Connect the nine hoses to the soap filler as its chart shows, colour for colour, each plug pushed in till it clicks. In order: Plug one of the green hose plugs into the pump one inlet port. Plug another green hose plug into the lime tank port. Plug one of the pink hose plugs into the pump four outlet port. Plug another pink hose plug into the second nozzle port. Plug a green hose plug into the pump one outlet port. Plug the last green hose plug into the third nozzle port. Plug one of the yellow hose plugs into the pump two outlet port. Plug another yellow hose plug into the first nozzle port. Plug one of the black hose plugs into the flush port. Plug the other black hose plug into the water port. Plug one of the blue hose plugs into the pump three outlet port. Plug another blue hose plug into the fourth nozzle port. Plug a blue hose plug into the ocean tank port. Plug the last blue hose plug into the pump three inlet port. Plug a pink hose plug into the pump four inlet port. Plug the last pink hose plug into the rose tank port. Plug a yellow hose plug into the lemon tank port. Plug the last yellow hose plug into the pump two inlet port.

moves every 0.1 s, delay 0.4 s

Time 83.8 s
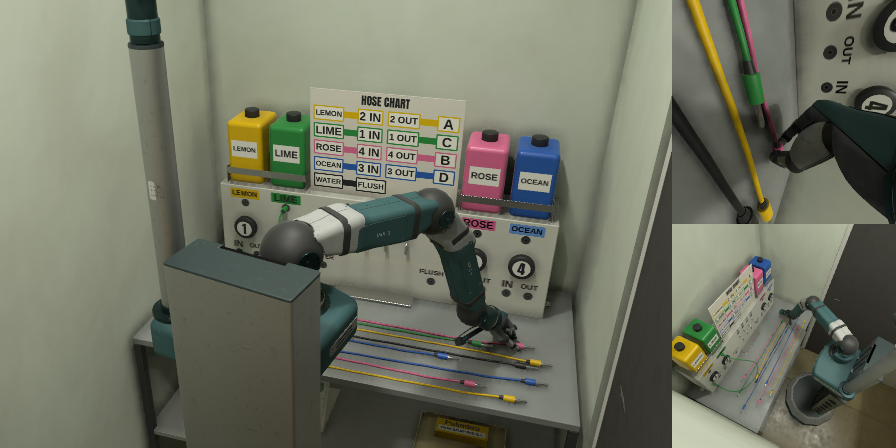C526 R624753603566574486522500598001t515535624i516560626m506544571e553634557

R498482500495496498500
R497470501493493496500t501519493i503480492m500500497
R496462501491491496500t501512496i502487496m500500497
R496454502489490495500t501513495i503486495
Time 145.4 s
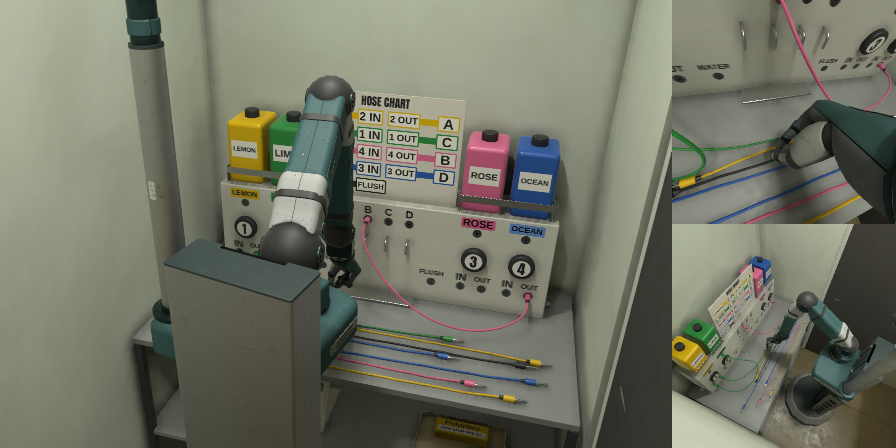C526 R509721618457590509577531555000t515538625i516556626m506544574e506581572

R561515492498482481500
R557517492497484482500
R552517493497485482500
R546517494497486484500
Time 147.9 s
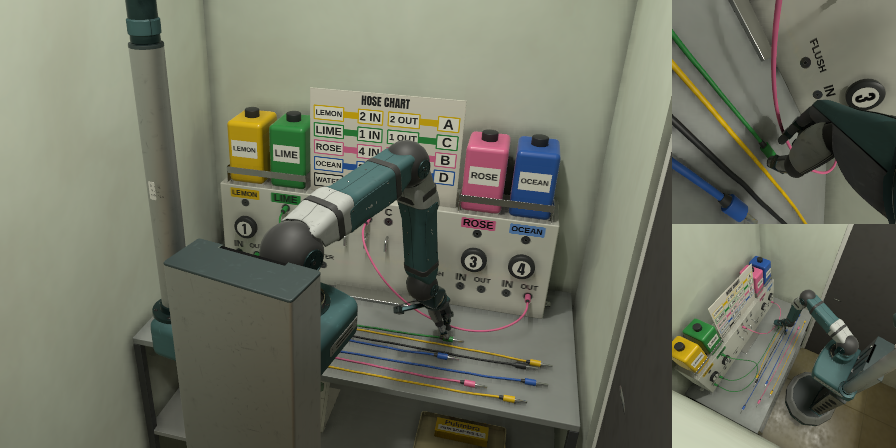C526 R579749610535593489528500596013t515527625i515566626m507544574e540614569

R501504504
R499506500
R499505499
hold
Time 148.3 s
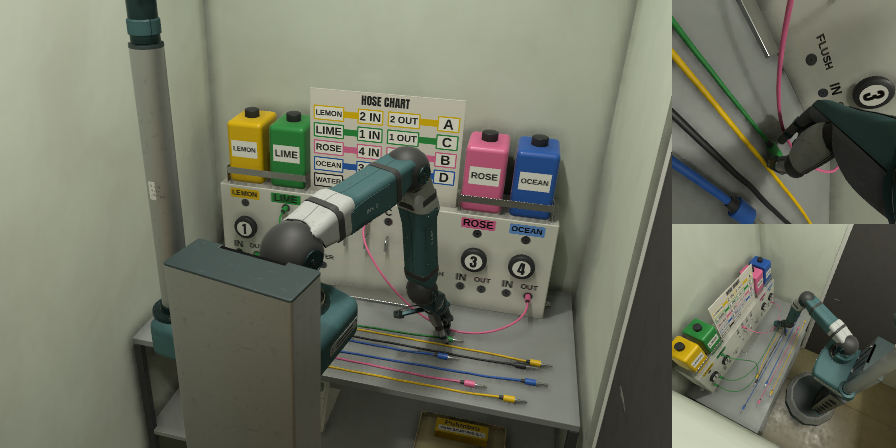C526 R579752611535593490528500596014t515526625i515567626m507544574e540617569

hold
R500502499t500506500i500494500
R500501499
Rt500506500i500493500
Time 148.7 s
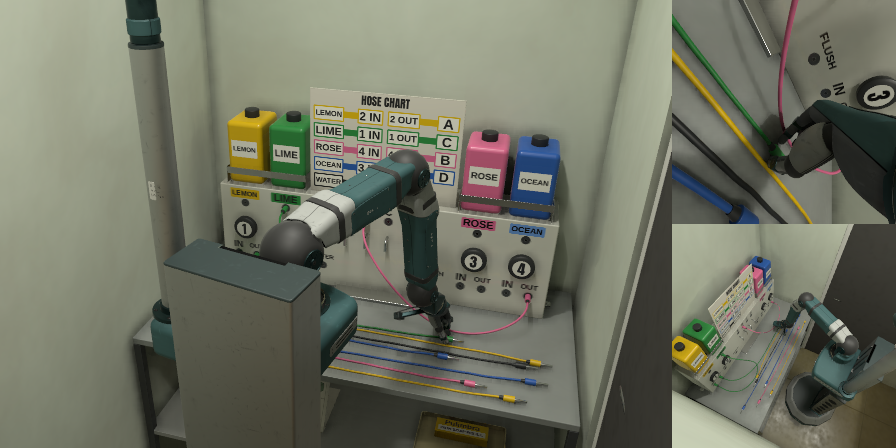C526 R580753611535593490528500596014t515526624i515566626m507544574e540618570

Rt500505500i501492500
Rt500505500i501492500
R499502498500500500500t500501500i501495499
R499502499499497498500t501507498i502489497m500500499
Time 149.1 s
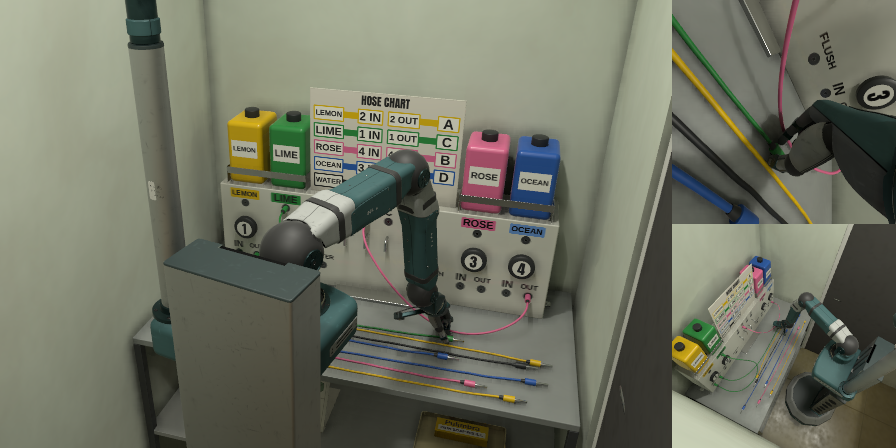C526 R580753611535593490528500596007t515531625i515563626m507544574e540618570

R499503499498494495500t501512496i503485495m500500497
R498503500498492493500t501515496i503484495
R498503500498492492500t501514496m500500497
R498504500497490490500m500500497
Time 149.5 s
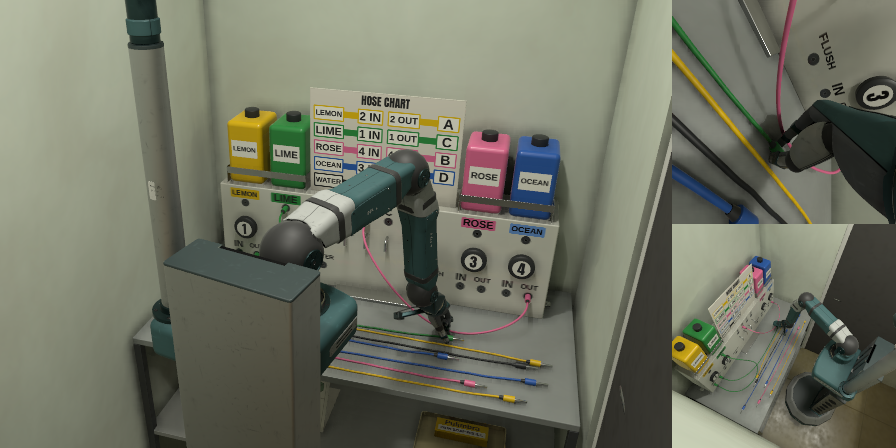C526 R580753611536593490528499596004t515533625i515560627m507544574e540618570

R498504500497488487500m500500497
R497505501498488485500
R497505501498488485500m500500497
R497505501499489485500
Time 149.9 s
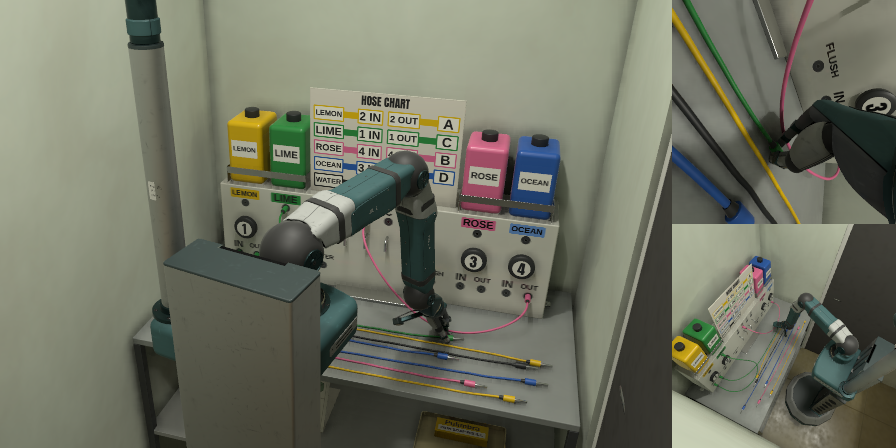C526 R580753611546588493517499598003t515533625i516558627m507544571e540620570

R498505501499490485500
R498505501500491485500m500500497
R498505501500492486500
R498504501500495491500
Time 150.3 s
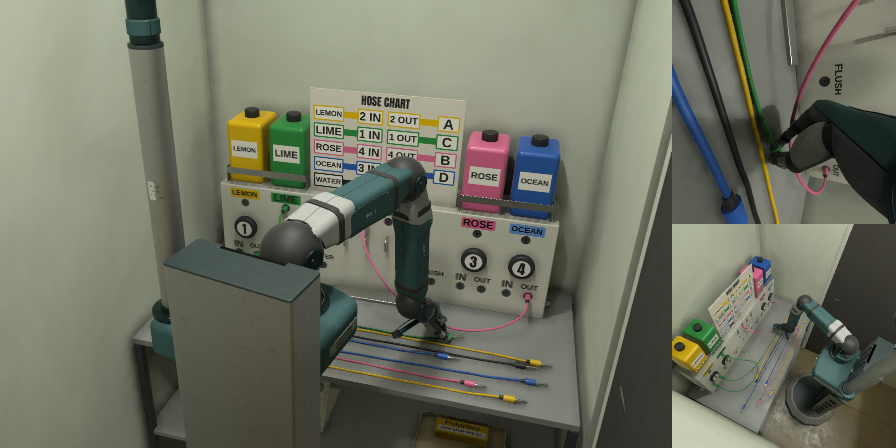C526 R579753612564577500501500600003t514533625i517558627m507544567e539624572

R499503501500498496500m500501498
hold
hold
R501493502t503517495i502483494
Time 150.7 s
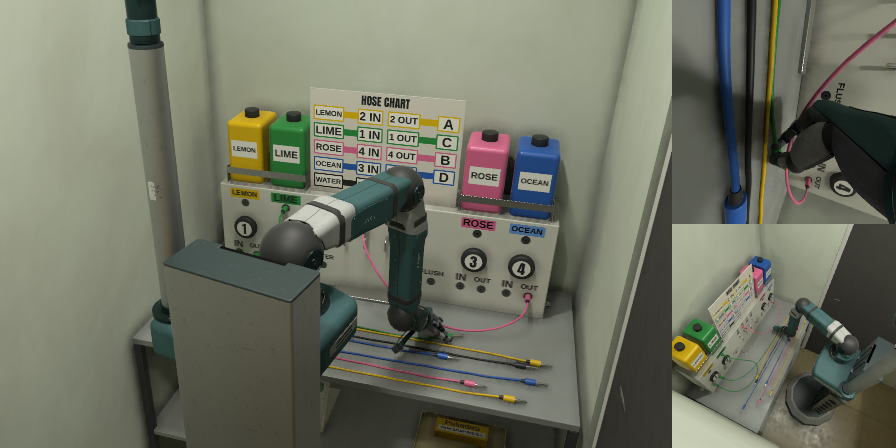C526 R579753613577563508489500599003t513533625i517557626m507544564e538630573

R501483505499499500500t505525491i504476489m500500501
R501473512499497499500t504526491i504475489
R500468518497495498500t503519494i504481493m500500499
R497463523494492496500t502516496i502485495m500500499
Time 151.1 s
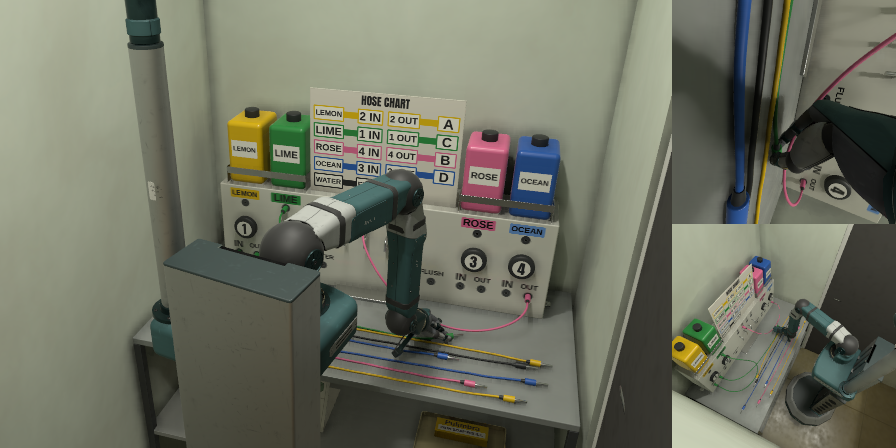C526 R579753613578562509488500599004t513533625i517557626m507545563e538629573

R493460526491489494500
R489460524489487493500i500484494
R487462521489487492500t502516495i503483494
R485464518488486492500
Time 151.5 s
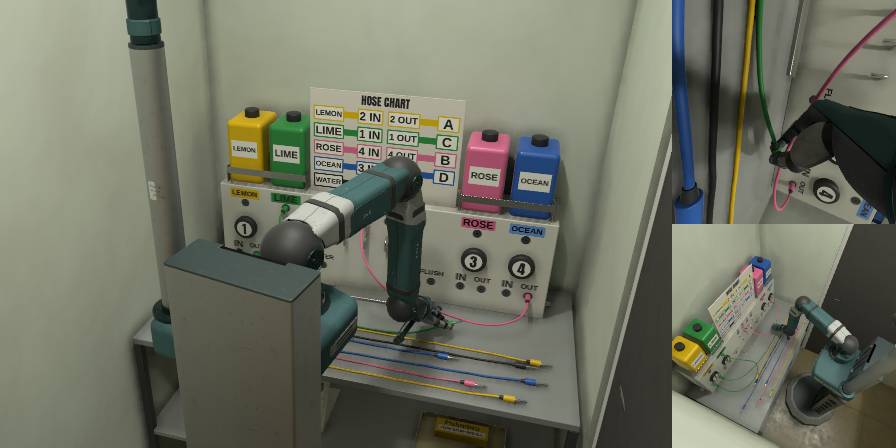C526 R579742618579560511484504599003t514533625i518557627m507545563e535617574

R483466516488486492500
R482466515489486492500t502518494i503482493
R481467513489486492500t502516495i503483494
R480467511489486493500
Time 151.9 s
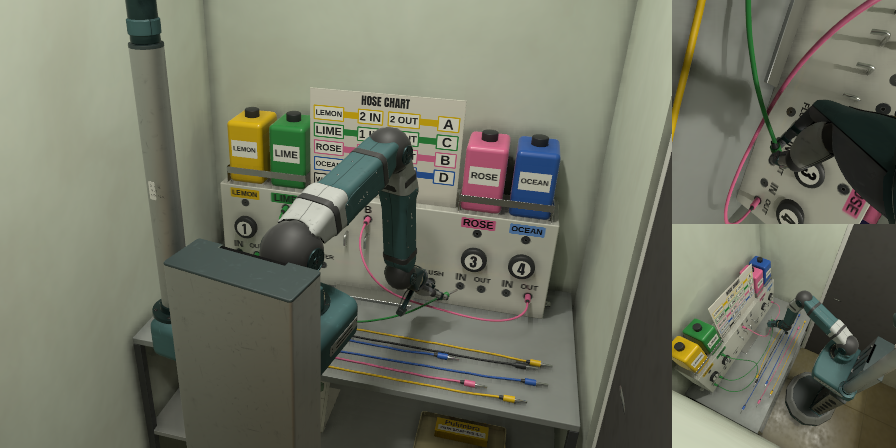C526 R574726628583553517468520592003t514533625i516558627m507545563e528602574

R478467510489486493500
R476468509489486493500t502519494i503480493
R475470509489485494500t503522493i504478492
R474473509489485494500t503524491i505475490
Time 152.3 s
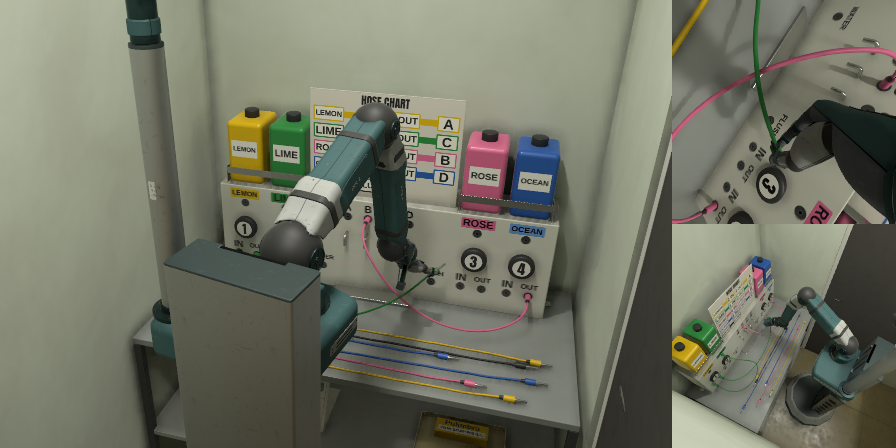C526 R567712634585547526454539580003t514533625i516558627m507545563e520589571

R473475510489485494500t503526490i505473488
R472480512489485495500t503528488i506470486
R473485514489485495500t503529488i506469485
R475493517490485495500t503526490i505472488
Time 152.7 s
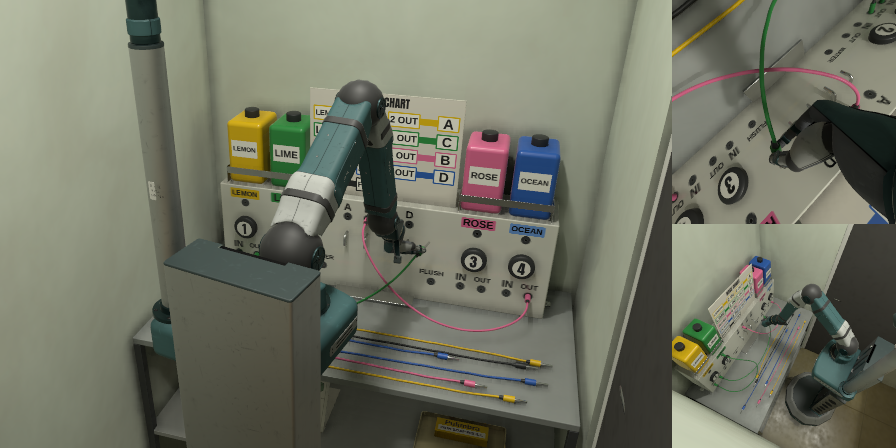C526 R557699637582543537444555561003t514534625i516558627m507545563e512578567

R477499519491486496500t503524491i505475489
R481504519492488497500t502521493i504478491
R485506517494490497500t501515495i503483494
R489508513496493498500
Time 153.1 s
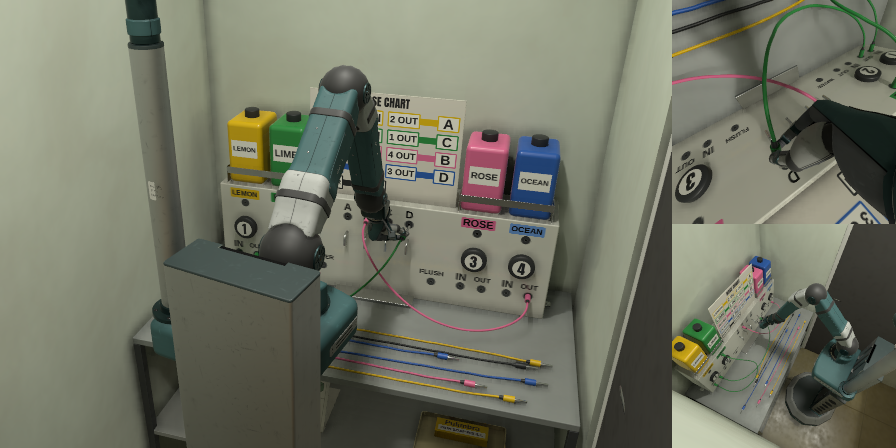C526 R545691643577543548438568539002t515534625i516557627m507545563e505573565

R493509509497496499500
R497506506t501516495
hold
hold
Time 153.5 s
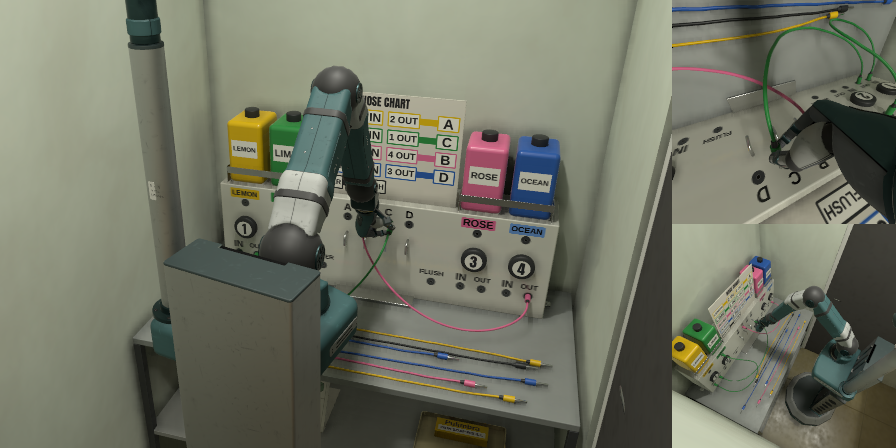C526 R538693650570544555436574522003t515533625i516558627m507545563e503576569

hold
hold
hold
hold
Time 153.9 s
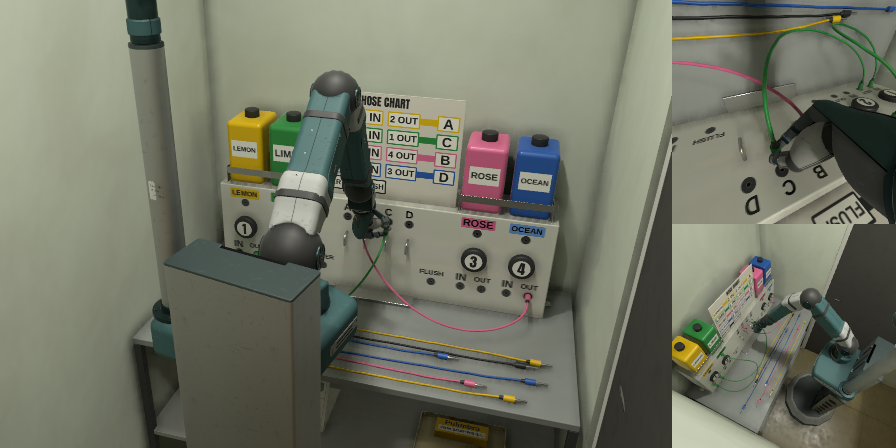C526 R537695652569545556436575519003t514533625i516558627m507545563e503577570

hold
hold
hold
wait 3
R500500503t501518494i503481493
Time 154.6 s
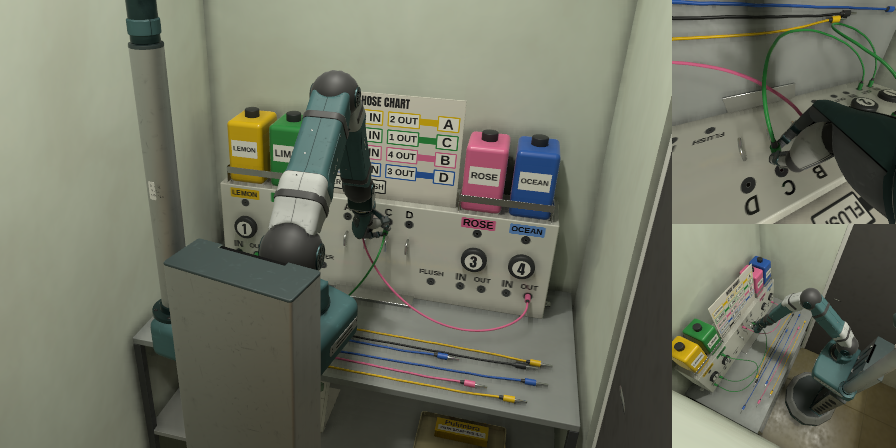C526 R537695652569545556436575519003t514533625i516558627m507545563e503577570

R501501507t501520494i504479492
R501501508500500500500
R502500507
R501499506
R501499504t505518494i497479491
R500498504t508518494i497479491
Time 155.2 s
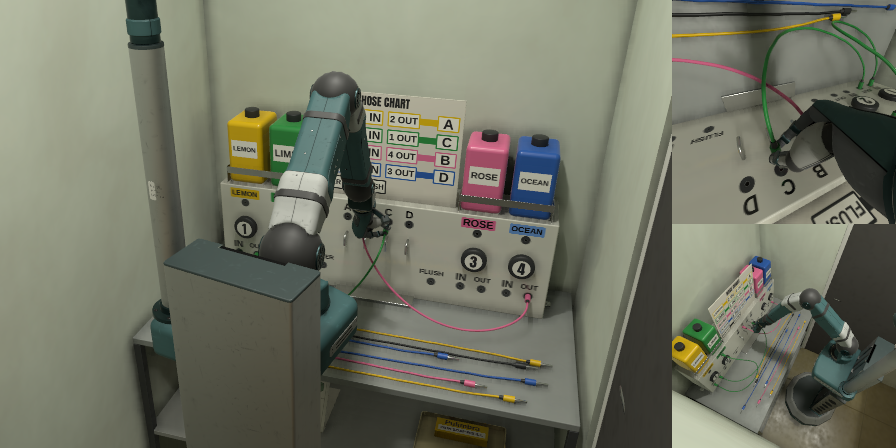C526 R537696654569545556436574519002t514534625i521558627m507545563e503578571

R499496505500499500500
R498496504t510518494
R500497504t511523492i501476490
Rt511528489i503474488
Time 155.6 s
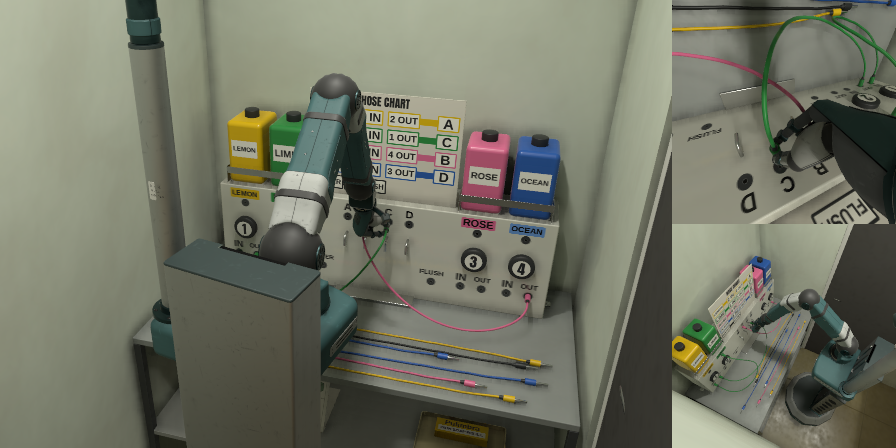C526 R538695656569545556436574519000t510535625i522557627m507545563e503579572

Rt510532487i504472486
Rt510535484i504469483
Rt511538482i506466482
Rt511540481i507465481
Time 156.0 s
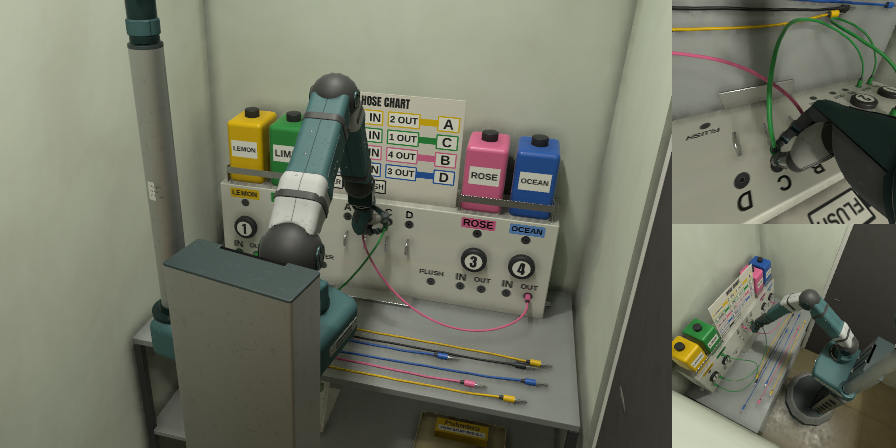C526 R537694656569546556436575518003t512533625i518556627m507545563e503579571

Rt511539481
hold
hold
hold
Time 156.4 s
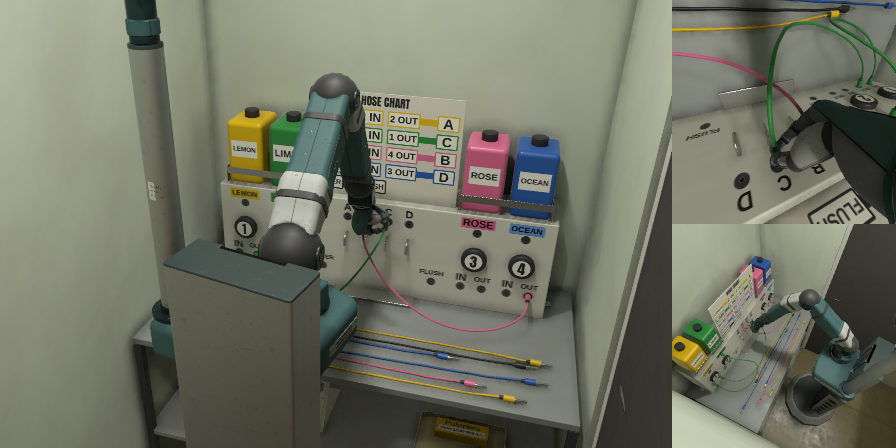C526 R537695656569546556436575518003t513533625i517556626m507545563e503579571

hold
Rt502537482
Rt497535483i508464480
Rt493533483i508463479
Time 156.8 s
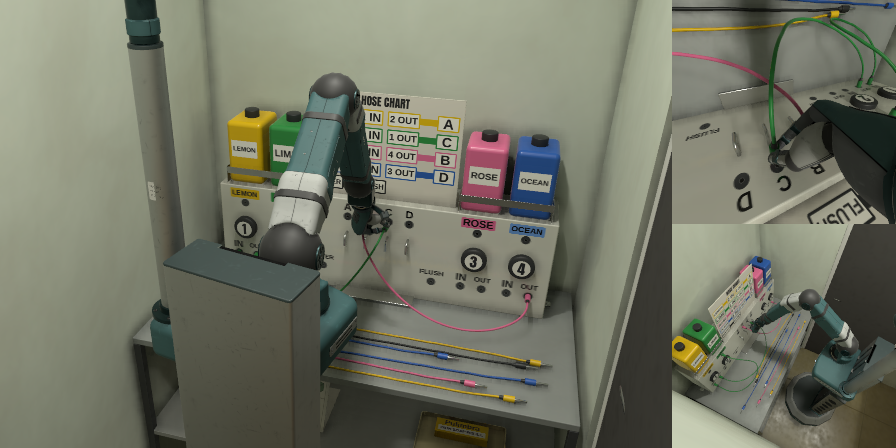C526 R537694657569546557436575518001t521534625i516556626m507545563e503579571

hold
hold
Rt491533484
hold
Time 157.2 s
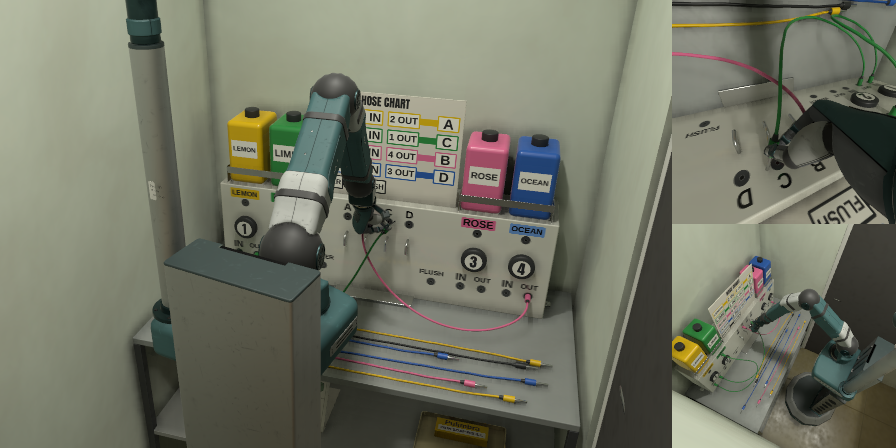C526 R537694657569545557436575518000t526537624i516557627m507545563e503579572

hold
Rt490533484
hold
hold
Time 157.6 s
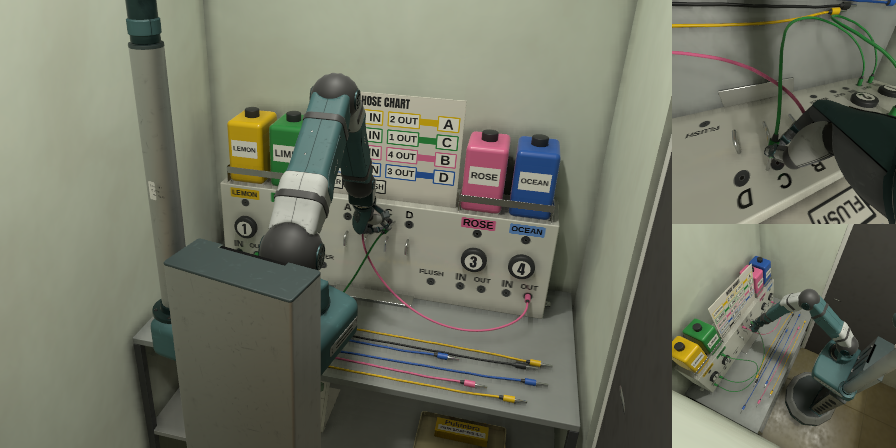C526 R537694657569545557436575518000t526537624i516557627m507545563e503579572

Rt491534483i508462478
hold
hold
Rt491534483
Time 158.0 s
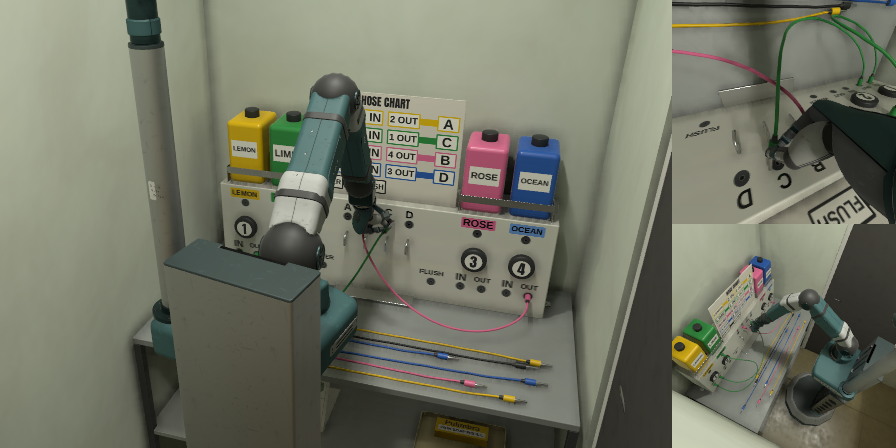C526 R537694657569545557436575518000t523536625i516557627m507545563e503579572

hold
hold
Rt492534483i508461477
hold
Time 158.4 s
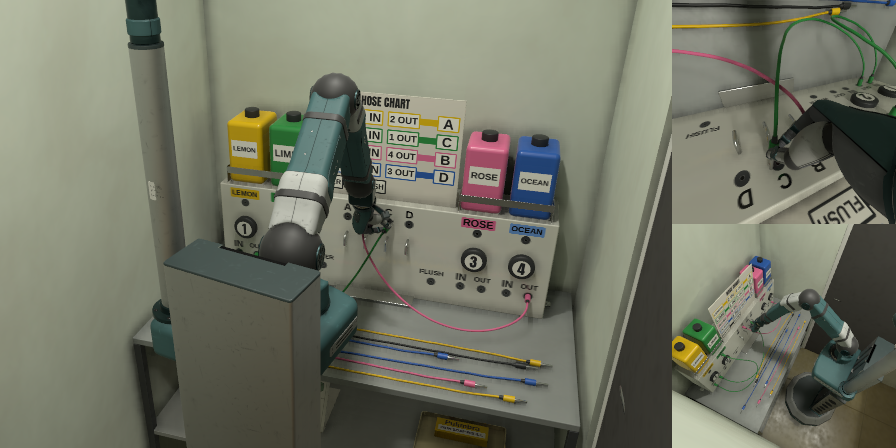C526 R537694657569545557436575518000t521536625i516557627m507545563e503579572

Rt503532484i507468481
Rt511521489i504484489
Rt510512494i501497499
hold
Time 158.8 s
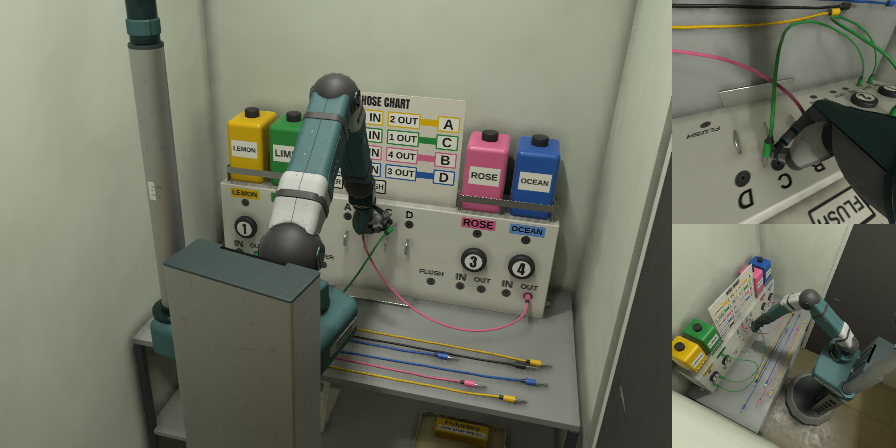C526 R537694657569545557436575519000t507549619i519538619m507545563e503579572

hold
Rt507509496i501495496
hold
Rt503478509i496522511m500497511
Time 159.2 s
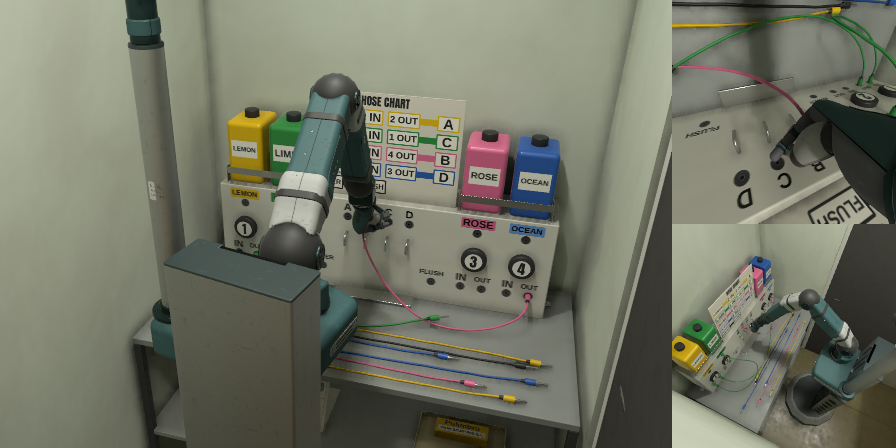C526 R537694657569545557436575518000t511558615i521530615m506546563e503579572

Ri497523512
Rt503480507
Rt504486504i499515506
R499500498i499509504
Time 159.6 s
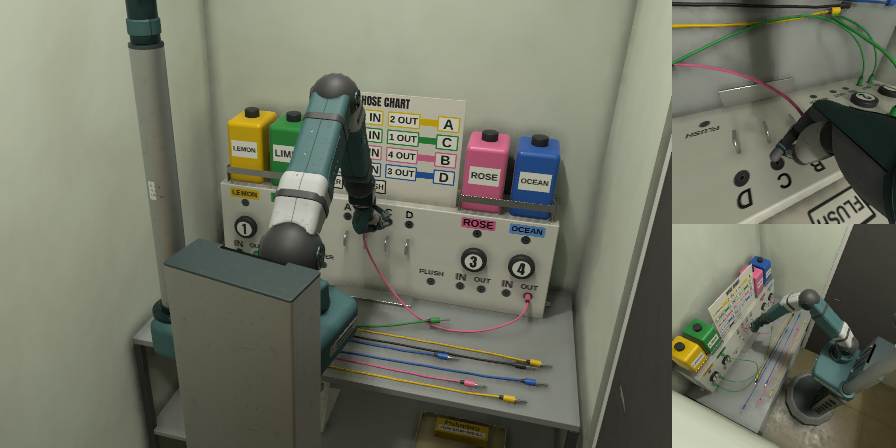C526 R537694657569545557436575518000t511556617i520531616m506545565e503579572

R499500497t506492502
R499500496t507505498i501493497m500500498
R499500496t508520491i504480488m500500497
R499499496t510525488i506477484m500500497
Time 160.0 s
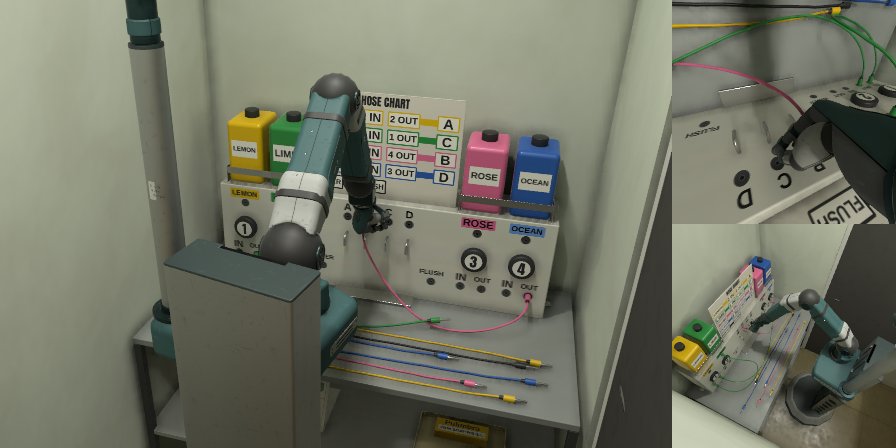C526 R537694657569545557436575518000t509544621i519542622m506543574e503579572

R499499497t510524489i505478485m500500497
Ri503486490m500500497
R500500499i503488491m500500497
Rt508515492i503490492m500500497
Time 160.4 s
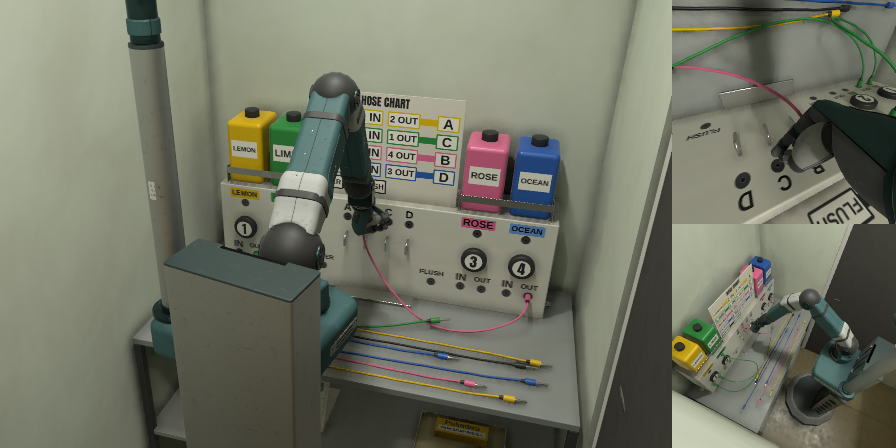C526 R537694655569545557436575518000t510550618i520532617m506543571e503578571

R500500500t507511494i502494495
R500500500t506500499i500507502m500499500
R500500499t504480505i497528509m500499503
R499500498t502469507i498535509m500500505
R499499496t502470507i499534508m500500506
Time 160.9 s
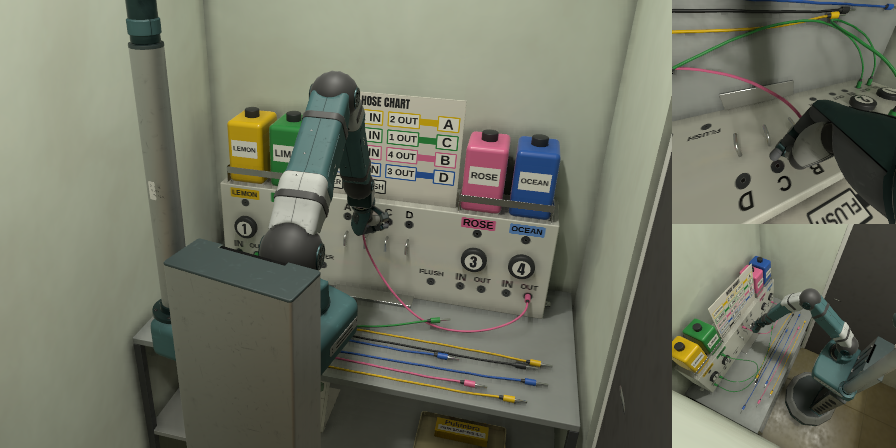C526 R536694655569545557436575518000t510553617i521531616m506544568e502578571

R498497490502502501500t503479504i498523503
R498495481503505502500t502493501i498510501m500500502
R499497472506508504500i498503500
R502500468508511505500i498500500
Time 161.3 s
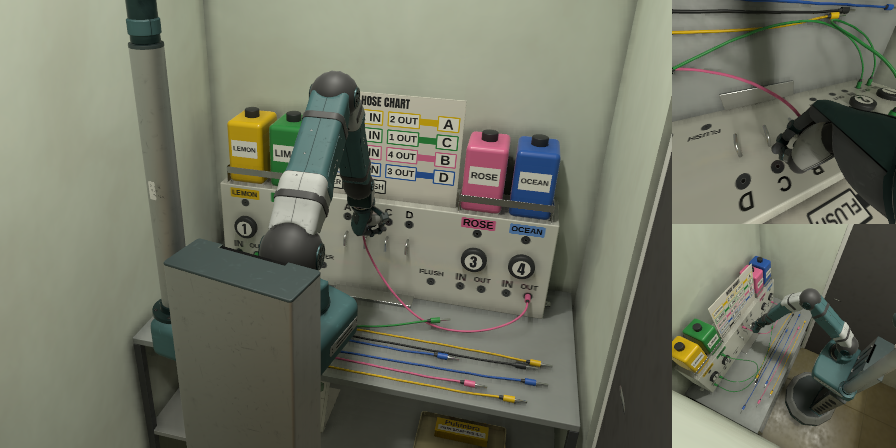C526 R536694654569545557436575518002t511534622i519558624m506543571e502577570

R506505470510513506500
R509509475510514507500t501501501
R511513480511514507500
R511515483511514507500i499499500
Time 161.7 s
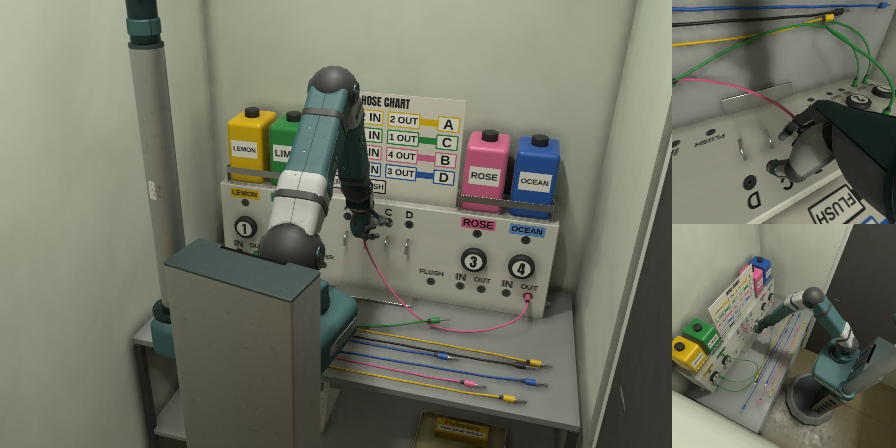C526 R536693646572545554435571528021t513521624i517572626m506543574e502573566

R511517486511514507500t501501500
R512518488511514507500
R513519489512513507500
R513520489512513507500
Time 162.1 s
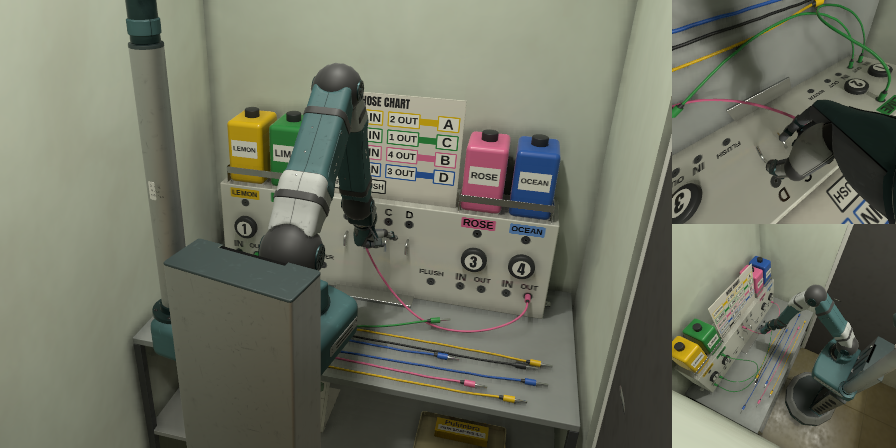C526 R539697636577544545437559551020t514522625i516572626m506543574e506574567

R513521490512513508500
R514523491512513508500
R515525492512512508500
R516527492512512508500
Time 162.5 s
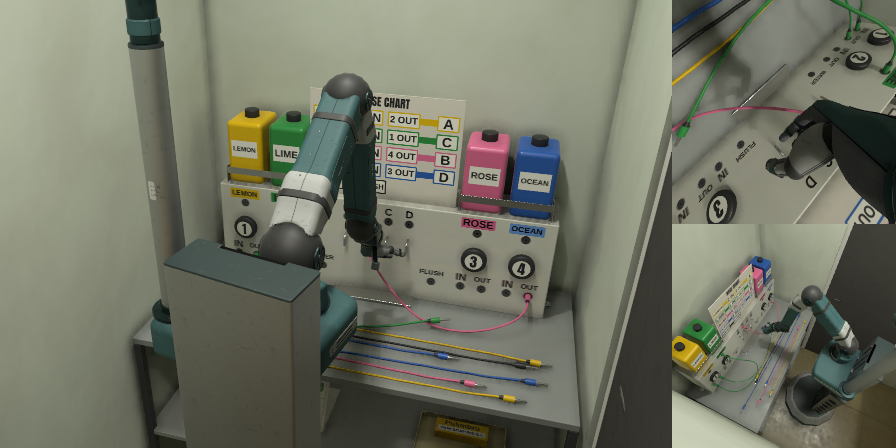C526 R545704631580546537443542571019t515523624i515571626m506543574e511581571

R516528492512512508500
R517528493512512509500
R517527494511512509500
R516526494511512509500
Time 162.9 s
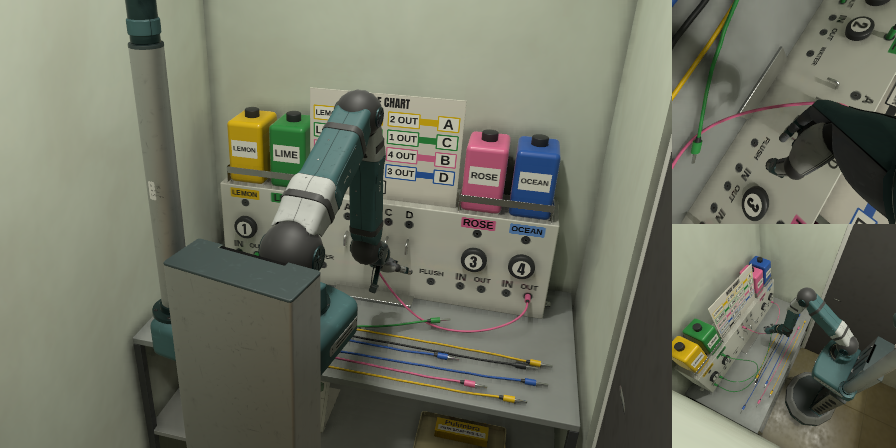C526 R551714627581551530454523586019t515523624i515571626m506543574e518592575

R516526494512511509500
R515525494512511509500
R514523495511510508500
R513520496510509507500
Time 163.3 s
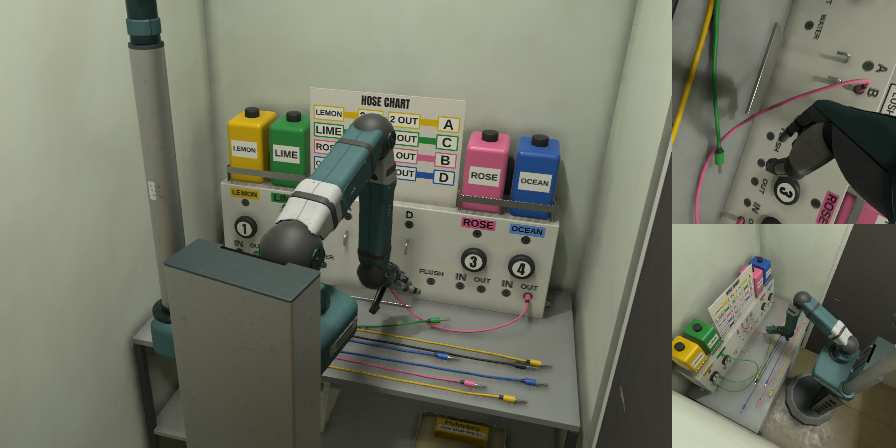C526 R557726624579557525468503595019t515523624i515571626m506543574e524605578

R511517497509507506500
R508513499507505504500
R505507500504503502500
R501503499
